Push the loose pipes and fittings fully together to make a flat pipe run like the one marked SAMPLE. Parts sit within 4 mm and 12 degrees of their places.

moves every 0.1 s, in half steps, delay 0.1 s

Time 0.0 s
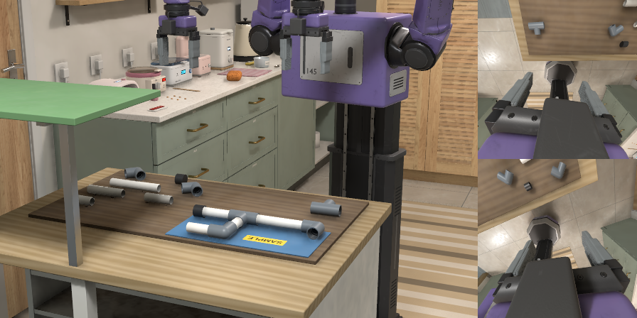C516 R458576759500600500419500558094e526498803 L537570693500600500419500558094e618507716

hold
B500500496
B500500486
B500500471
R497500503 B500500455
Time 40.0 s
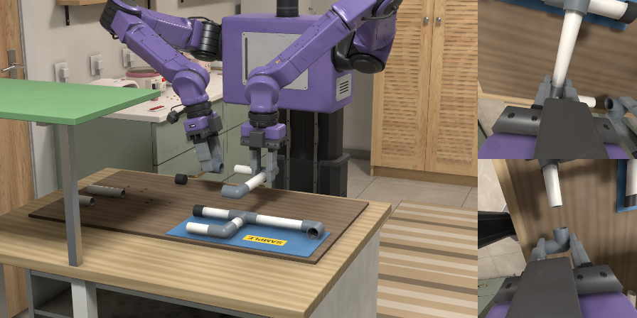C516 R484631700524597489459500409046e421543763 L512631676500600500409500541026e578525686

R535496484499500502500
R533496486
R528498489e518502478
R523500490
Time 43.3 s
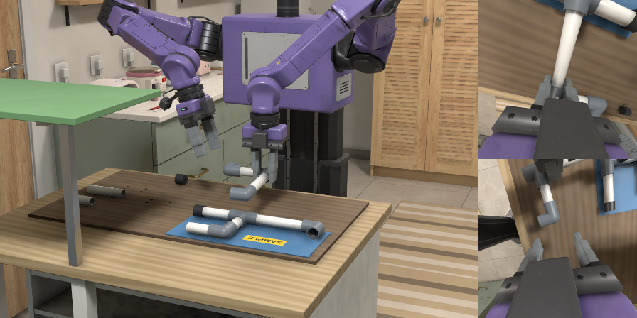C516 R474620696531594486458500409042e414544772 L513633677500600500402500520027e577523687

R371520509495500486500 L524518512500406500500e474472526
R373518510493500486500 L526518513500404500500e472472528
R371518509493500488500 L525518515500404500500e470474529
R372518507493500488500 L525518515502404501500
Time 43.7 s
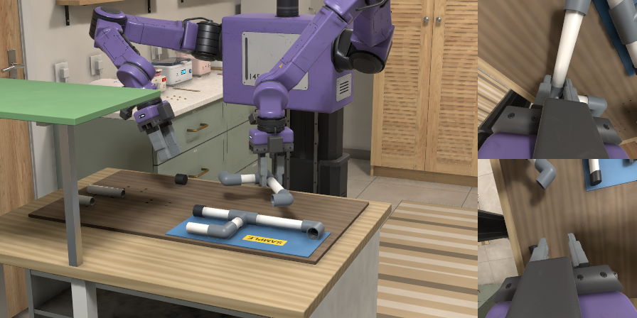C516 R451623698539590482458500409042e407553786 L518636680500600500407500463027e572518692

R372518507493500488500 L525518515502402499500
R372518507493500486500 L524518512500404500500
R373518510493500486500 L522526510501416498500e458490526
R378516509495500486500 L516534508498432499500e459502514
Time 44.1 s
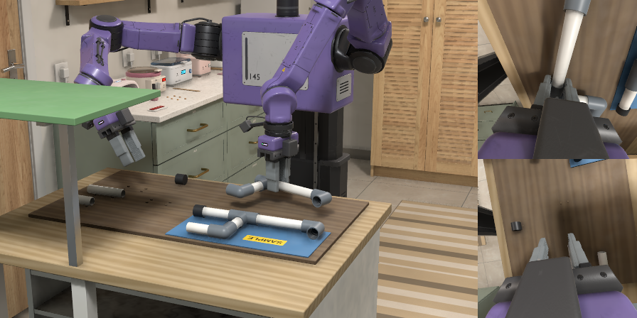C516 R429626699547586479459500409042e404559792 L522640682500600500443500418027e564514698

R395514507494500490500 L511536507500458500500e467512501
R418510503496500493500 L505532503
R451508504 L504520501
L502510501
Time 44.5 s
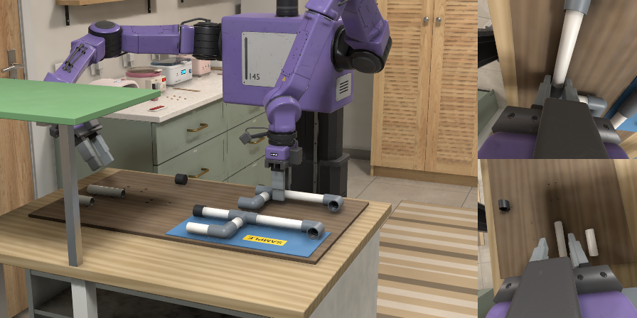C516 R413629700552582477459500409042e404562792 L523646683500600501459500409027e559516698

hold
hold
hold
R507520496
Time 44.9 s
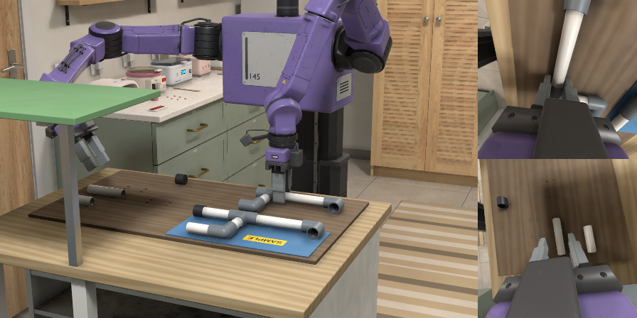C516 R412629700551582476459500409042e404562792 L523646683499600500459500409027e559516698

R514542493501500498500
R519562491e502528484
R519564491
R512560493
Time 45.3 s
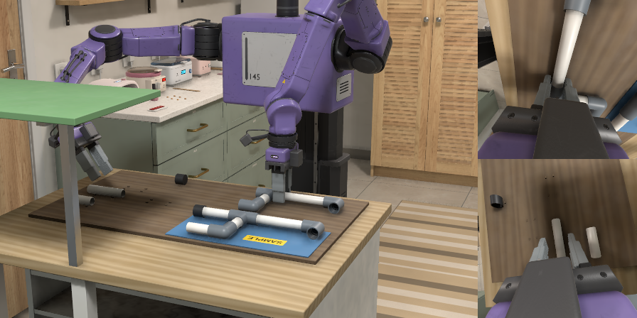C516 R415637699552582477459501409042e404566789 L523646683500600500459500409027e560517698

R507548498
R502530501
hold
hold
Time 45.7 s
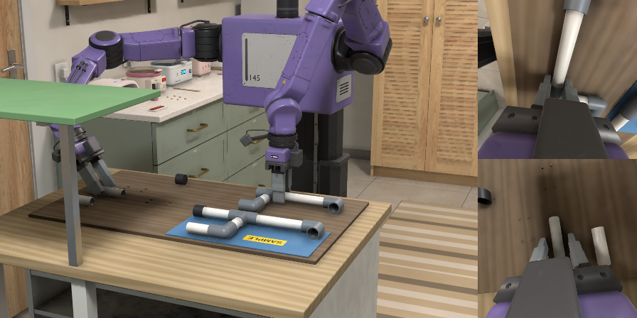C516 R416644699552582477459500409042e405569788 L523646683499600500459500409027e560517698

R500500500
R500500500500500500460
R500500500500500500460
R500500500500500500472
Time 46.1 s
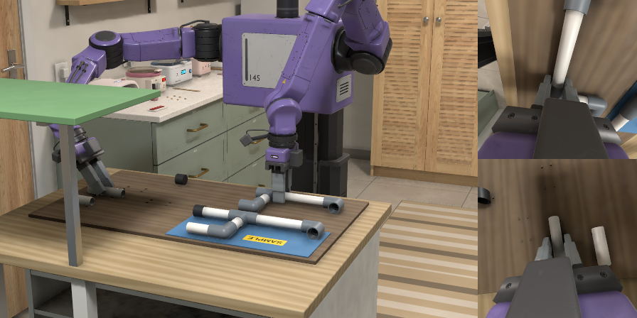C516 R416644699552582477459500409020e405569788 L523646683499600500459500409027e560517698

hold
R500484500
R502456501
R523436500
R559436503
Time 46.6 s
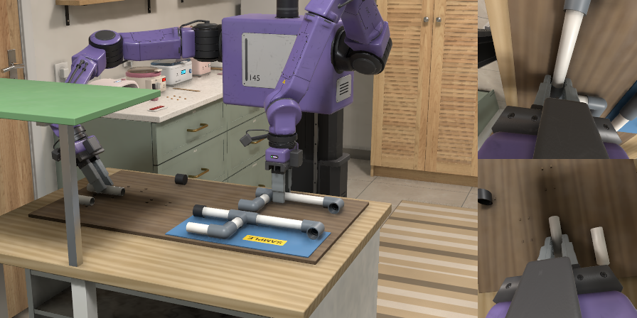C516 R416640698552582476459500409020e405566789 L523646683500600501459500409027e560517698

R598456503e496476524
R621476503e497484518
R631490504e499494502
R633498504
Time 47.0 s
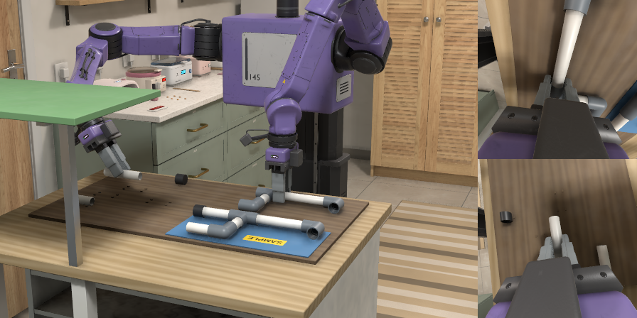C516 R432632699552582476458500409020e404562792 L523646683499600500459500409027e559516698

R633500504
R633498504 L500498500
R635498505
R635498505
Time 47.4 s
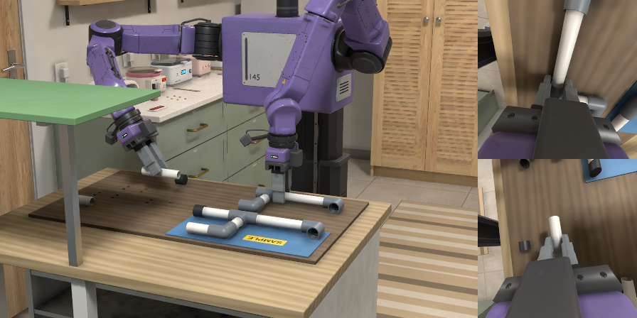C516 R456632700552582477459500409020e405560788 L523646683500600500459500409027e559516698

R629506503e516488448
R623520504
R598538503
R559556503
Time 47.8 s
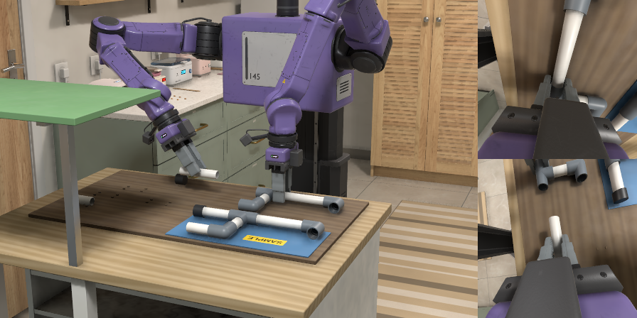C516 R479634700552582477459501409020e409558777 L523646683499600500459500409027e559516698

R520554501
R502534501
hold
hold
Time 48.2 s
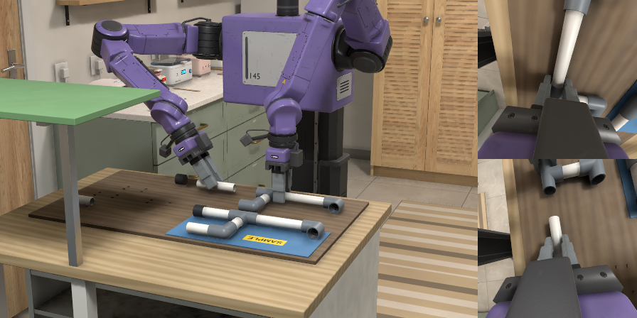C516 R484642700552582477459501409020e410560774 L523646683499600500459500409027e559516698

hold
R530500487
R559500474499502502500
R570500471e537490437
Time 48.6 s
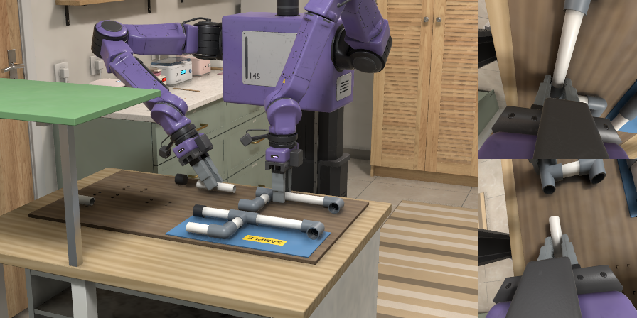C516 R486642700552582477459501409020e412560770 L523646683500600500459500409027e559516698

R556500476
R538500483
R528500489500500500500
R521500491
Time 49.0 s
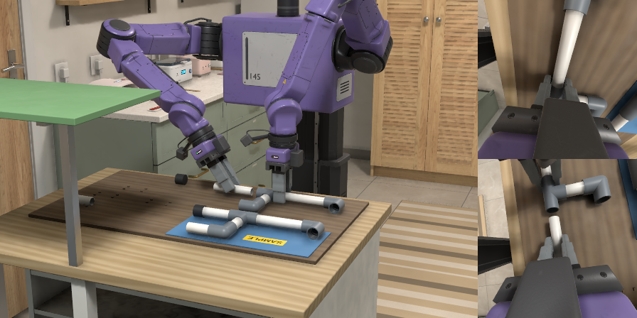C516 R496643695551583476458500409020e417559763 L523646683499600501459500409027e559516698

R521500491 L498500501
R519498491501500498500 L496500501
R519498491 L495498503
R519496491499500498500 L491498504501498502500
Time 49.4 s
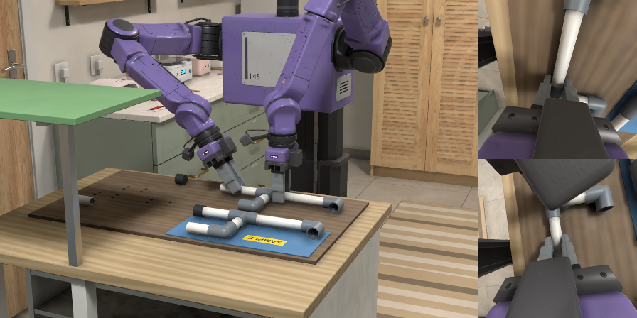C516 R499643694551583477458500409020e419558760 L523646683500600500459500409027e559516698

R523496492497500495500 L488498505
R526496488 L486498507
R528496489 L486498507501500504500
R523496490
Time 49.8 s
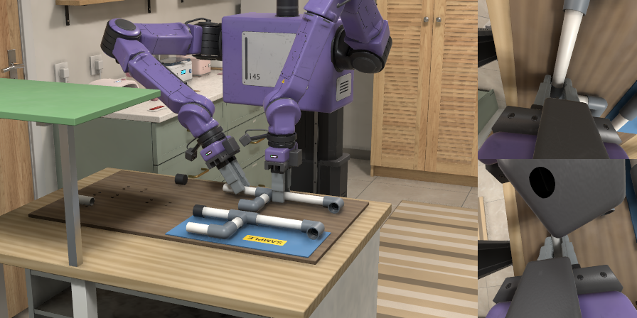C516 R501642693551583477458500409020e421558758 L523646683500600501460501408026e559516698

R518498494
R509498498 L493498504499500502500
R504500501499502498500 L498500501
R502500501 L498500499
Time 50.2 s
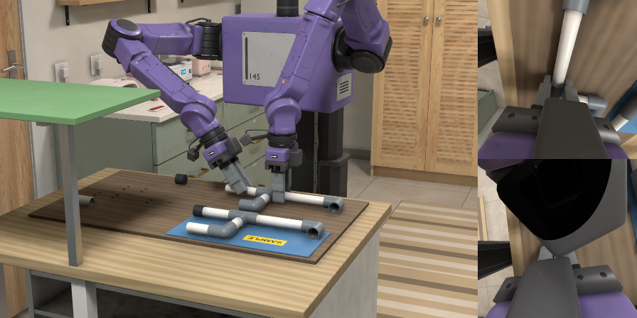C516 R502642692551583477458500409020e421558758 L523646683500600500459500409026e559516698

R502500501 L500500500500500500500
R502500501500500500500 L500500500500500500500
hold
R500498500
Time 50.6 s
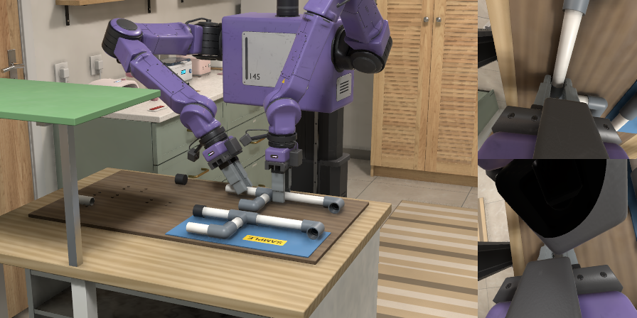C516 R502643692551583476458500409020e421558758 L523646683500600501459500409026e559516698

hold
R500498500500500500522 L498500499500500500519
hold
hold
hold
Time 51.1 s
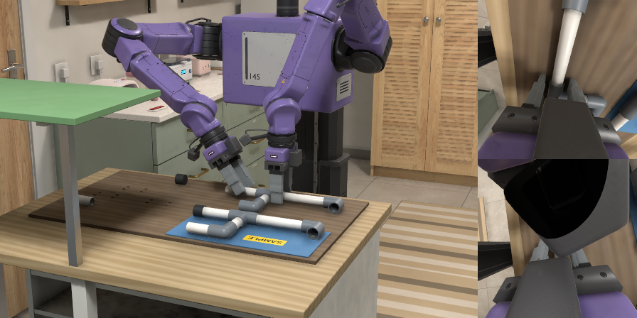C516 R502642692551583476458500409042e421557758 L523646683500600501459500409045e559516698

R500496500 L502496501
R498474501e491494512 L502470501
R491444504 L500442500500504500500
R468420502 L491424496500530500500
R444416502 L486426492500560500500e567482495
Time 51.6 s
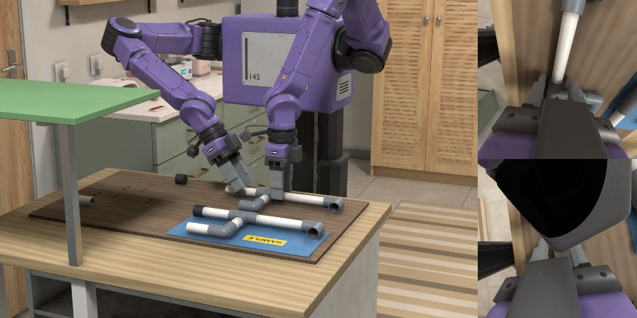C516 R501637693551583476458500409042e419554761 L523640683500600500458500409045e564512701

R412440497499500498500 L477448484500588500500e563506473
R390468494 L475470479500602500500e550524459
R374494490499500496500 L471492478500608500500e535538453
R371502489 L471498478500608500500e527544453
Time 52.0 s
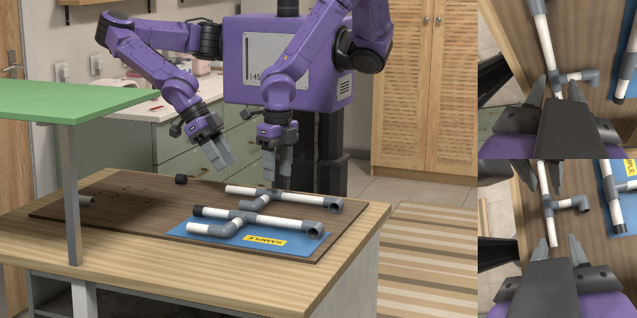C516 R486627692552582475458500409042e411555773 L519631680500600501418500443045e574515695

R370504490499500496500 L470500480500608500500e522548454
R372502491 L472500480500610500500e519548458
R372502491499500498500 L472500480500610500500e515548460
R372504491499498498500 L473502478500610500500e511548466
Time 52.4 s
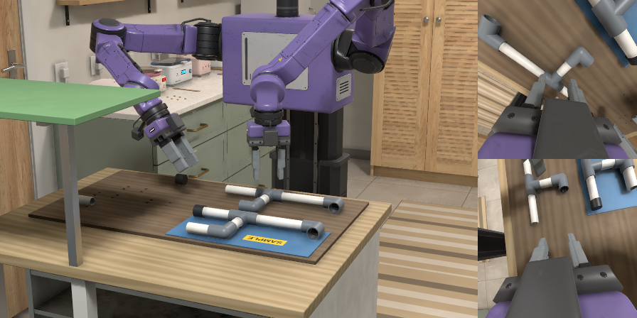C516 R463627690554580475458500409042e407560781 L514631676500600501400500506045e577523687

R370504490 L473500478499610502500e510548470
R370504490499500498500 L472500480499610502500e508548471
R371502489499500498500 L472500480499610502500e505548472
R373502489499500498500 L472500480498610499500e500548475
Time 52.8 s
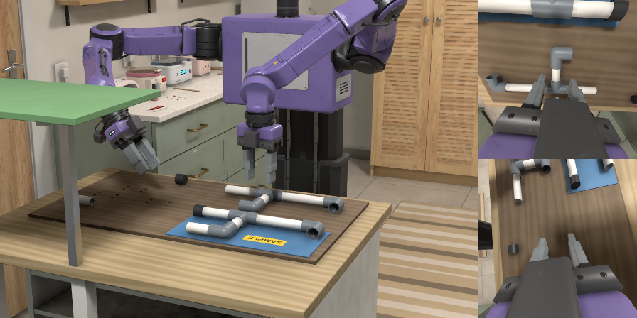C516 R440628689555579475458500409042e406564784 L509631673500600501426500567045e579532682

R373504489499500498500 L472502480500610500500
R372504491499500498500 L470500480500610500500
R374502490499502498500 L472500480499608502500
R380502491499502498500 L474500481499604502500e493540486
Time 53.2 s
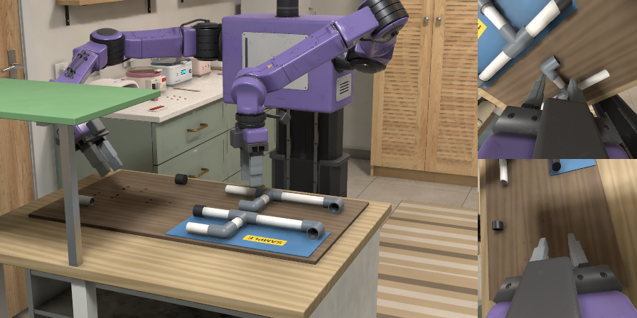C516 R417628687557578474459500409042e408567779 L504631669501600500484500599045e578539679

R395502491 L477500484499590502500e495538486
R415502492 L481500487500572500500e494532490
R448502494500500500500 L490500491500546500500
hold
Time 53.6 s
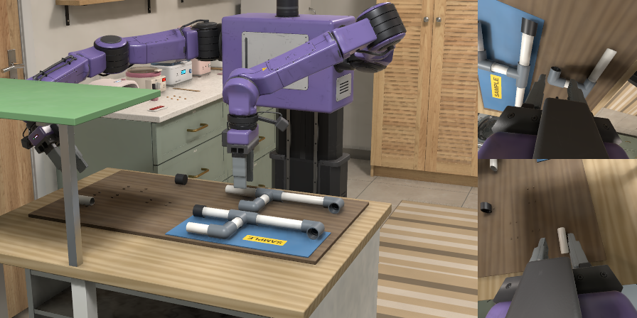C516 R399628685558577473458500409042e414571768 L500631666500600500536500593045e577545677

hold
hold
L499500502
R502504499 L500504500
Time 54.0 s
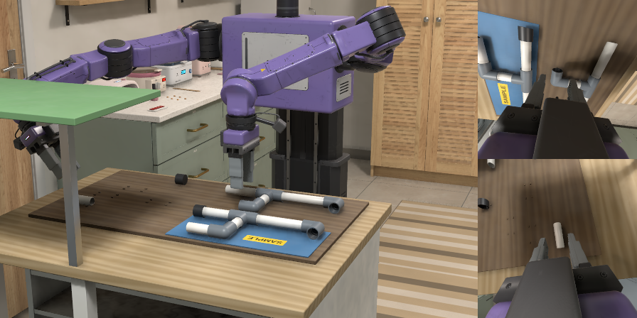C516 R397628685558577473458500409042e414572766 L500631666500600500541500591045e577545677

R507520496 L501522498
R517540492 L502542499500498500500
R521558491 L504558499
R521564491 L502562501
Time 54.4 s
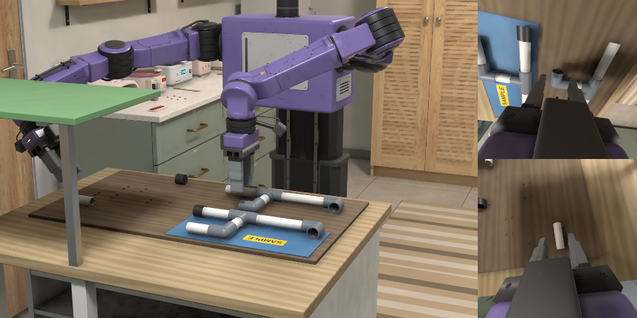C516 R399633684558577473458500409042e415574765 L500635666500600500541500591045e576548676

R512560493 L502558499e491532494
R507548496 L502548501e495528495
R502530499 L500528500499498502500
L500512500
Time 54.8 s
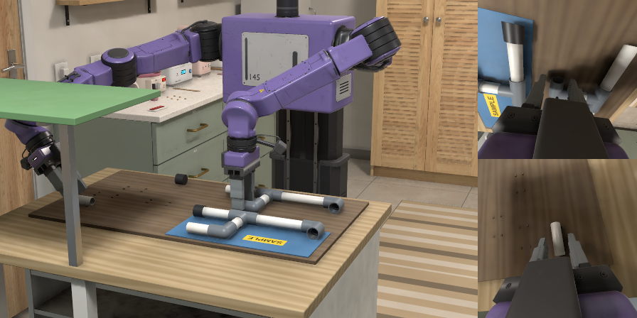C516 R401643683558577474458500409042e418579762 L500645666500600500540500591045e574552675

hold
hold
hold
R500500500500500500460 L500500500500500500460
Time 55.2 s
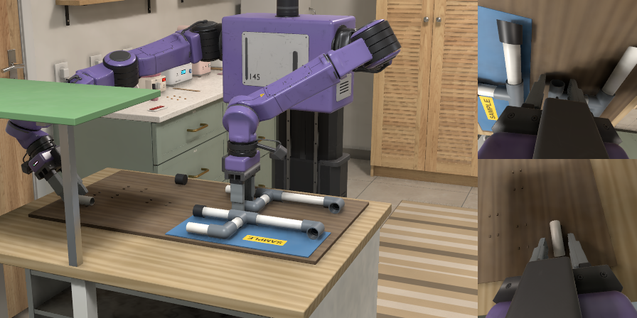C516 R401644683558577473458500409042e419579762 L500646666500600500540500592045e574553675

R500500500500500500460 L500500500500500500460
R500500500500500500466 L500500500500500500468
hold
R500484500
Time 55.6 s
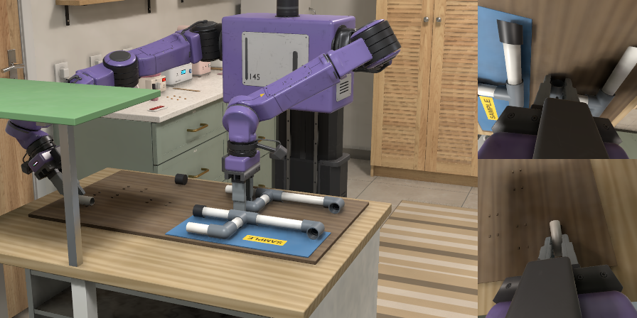C516 R401644683558577473458500409020e419579762 L500646666500600500540500592027e574553675

R502456501
R521436497
R557436494e456452559
R596456490
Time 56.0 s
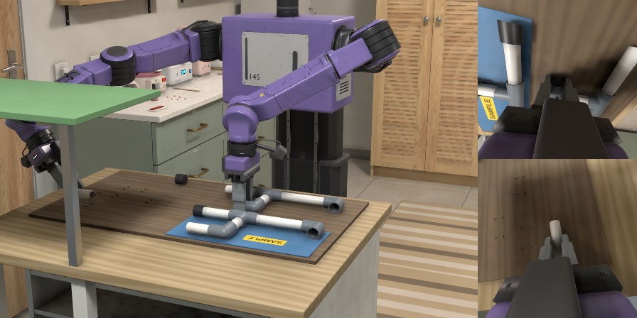C516 R403636683558577473458500409020e413573768 L500646666500600500540500592027e574553675

R621476487
R632490487
R634498486500498500500
R634500486
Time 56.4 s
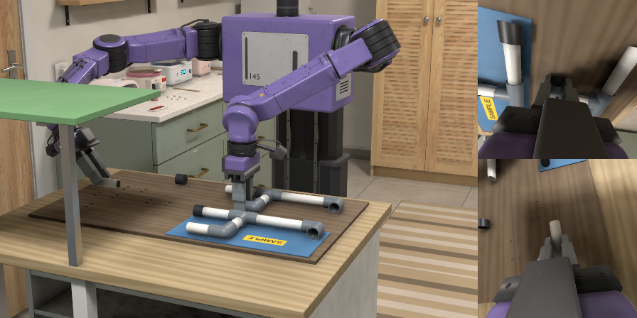C516 R424632681558577473458500409020e409568775 L500646666500600500540500592027e574552675

R634500486e503490495
R634500486e507496483
R632498485
R632500485
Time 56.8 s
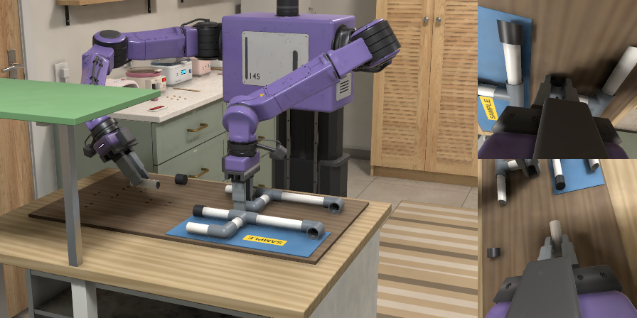C516 R447632678558577474459500409020e411566772 L500646666500600500540500592027e574553675

R632500485
R628508486500498500500
R621522487
R596538490
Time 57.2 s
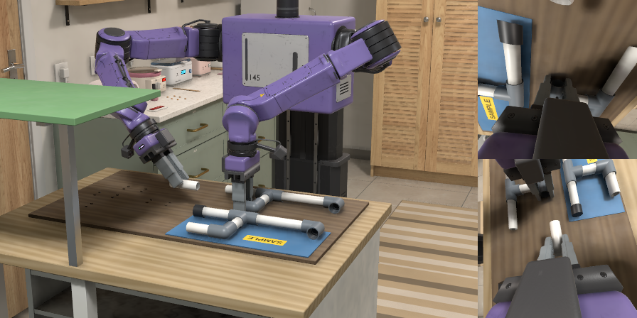C516 R470633676558577474459500409020e415564765 L500646666500600500540500592027e574553675

R557554494e520532472 Le498500499
R521552499e509536488
R502534501e503524497
hold
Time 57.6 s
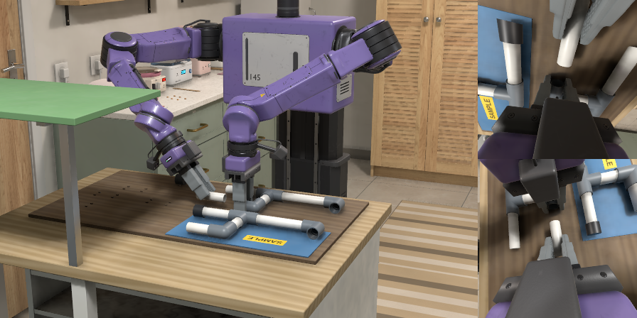C516 R480642675558577475460500409020e418568761 L500646666500600500540500592027e574553675

R498502499
hold
hold
hold
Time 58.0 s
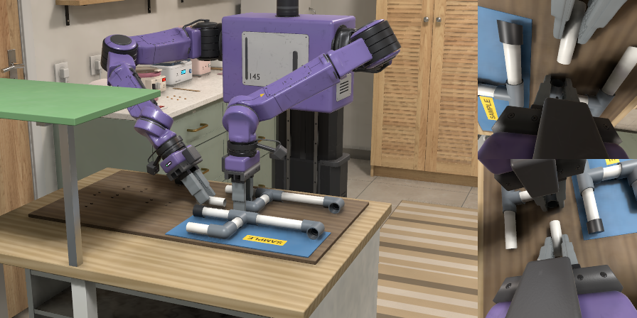C516 R480642675558577474460500409020e418568761 L500646666500600500540500592027e574553675

R512502495
R526502488
R538504483
R538504483
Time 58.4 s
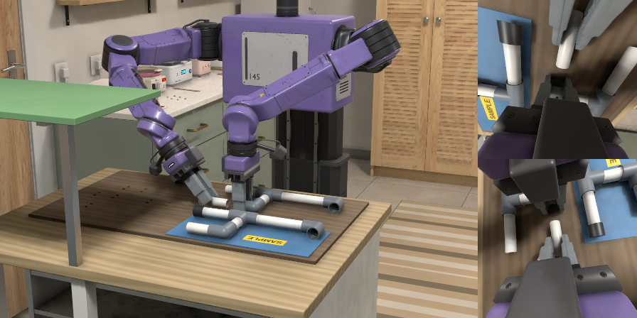C516 R483643673558577474460500408020e420568758 L500646666500600500540500592027e574553675

R533502484
R526500488
R523500490
R521500491
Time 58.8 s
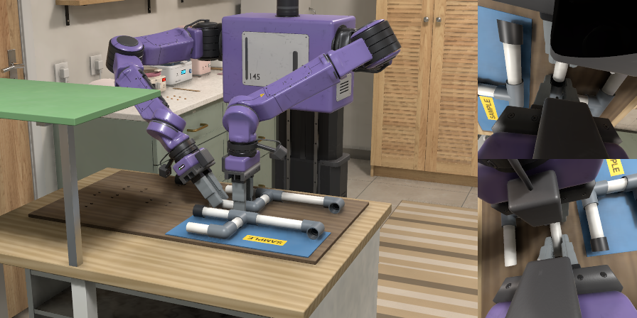C516 R489643671558577474460500409020e423568755 L500646666500600500540500592027e574553675

R519500491 L498500501
R519498492499500498500 L495498503
R520500493 L491498504501500502500
R525500490 L488498507
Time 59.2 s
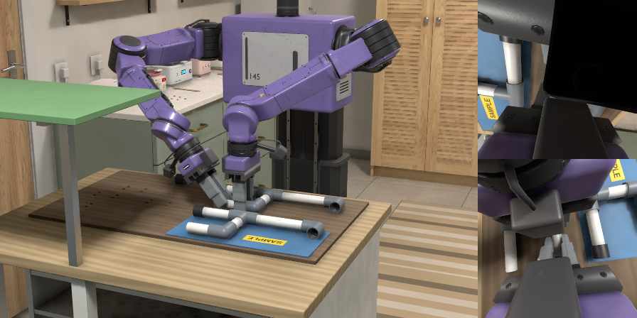C516 R491643669558577474460500409020e425568753 L500646666500600500540500592027e574552675

R527500491499500496500 L488498507
R527498491 L488498507
R522498494
R516498496
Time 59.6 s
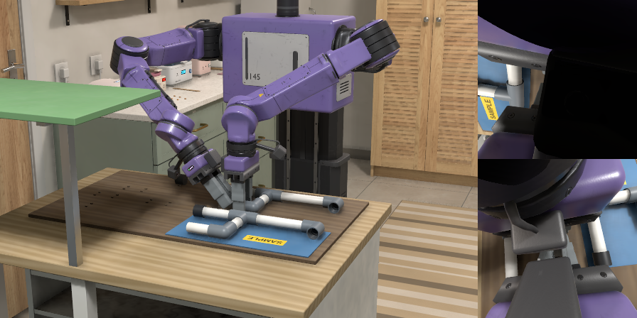C516 R493643668558577474459500409020e427569752 L500646666500600500540500592027e574552675

R509500498499500498500 L495498505
R504500501500500500500 L499500502499500502500
R501500502
R501502502 L499500502
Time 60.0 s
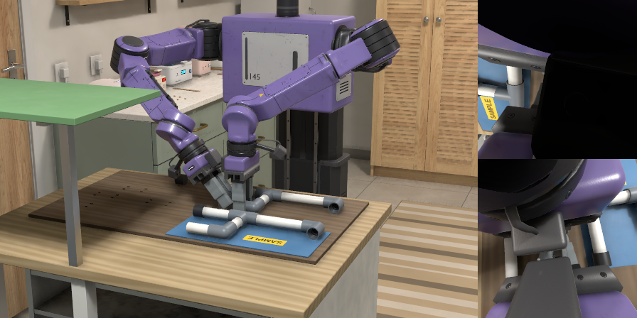C516 R493643668558577474459500409020e427568752 L500646666500600500540500592027e574552675

L499500502
hold
hold
R500502500500498500522 L500500500500500500519
hold
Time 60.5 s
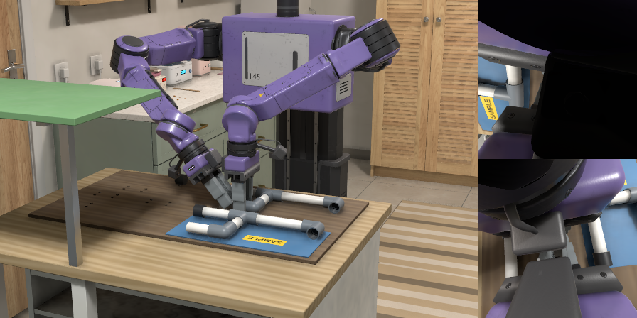C516 R494643668558577474460500409037e426568752 L500646666500600500540500592038e574552675

R500500500500500500500
R500498500
R498482501 L500484500
R493454502 L500456500
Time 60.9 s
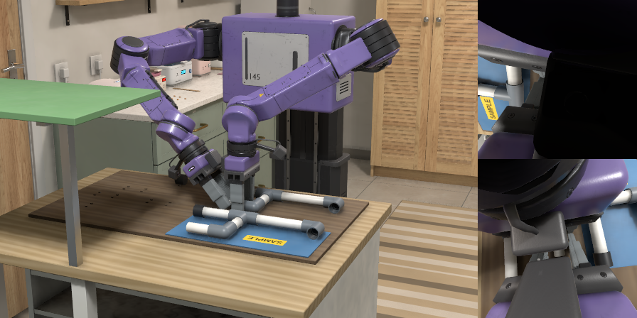C516 R494643668558577474460500408042e426568752 L500646666500600500540500592046e574552675

R488430515499484502506 L507430514e523462506
R481418534501458504500 L516416540e539452508
R475432555502428507500 L531430570
R470454567502406509500e508508492 L543458596
